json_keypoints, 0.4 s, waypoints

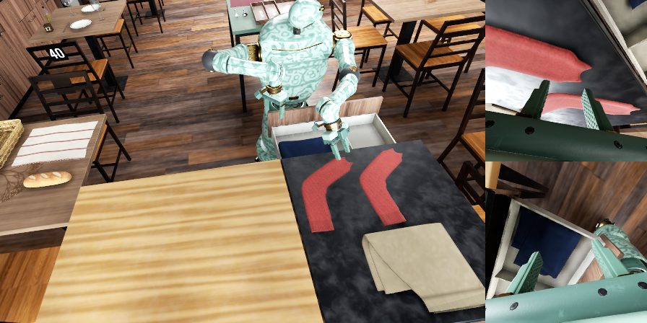R 508 -173 918, 1 0 -100, -77 -64 0, 76. L 762 72 859, 41 29 -86, -57 83 1, 50. Base. Camera 1580 -350 1780, -68 0 -74, 10 99 -9
{"right": {"points": [507.3, -172.9, 1037.9, 544.6, -142.5, 918.0, 471.4, -204.0, 917.7]}, "left": {"points": [712.3, 37.1, 962.5, 742.2, 100.8, 859.2, 781.6, 43.3, 858.7]}, "base": [0.0, 0.0, 0.000]}

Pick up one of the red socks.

{"left": {"points": [726.2, 33.2, 929.8, 763.2, 95.2, 827.8, 798.4, 35.1, 827.8]}}
